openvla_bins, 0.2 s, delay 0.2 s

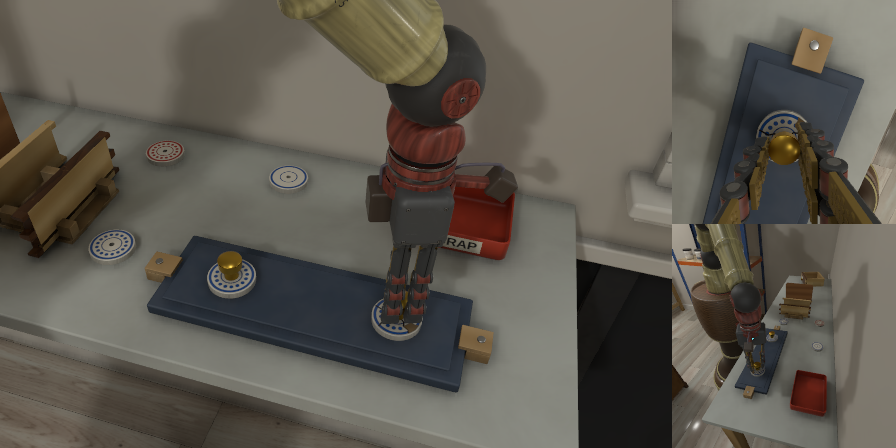R 73 81 684, -3 74 68, 6 68 -73, 27. Camera 585, 3 -74 -68

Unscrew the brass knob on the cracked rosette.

128 128 128 128 127 127 82
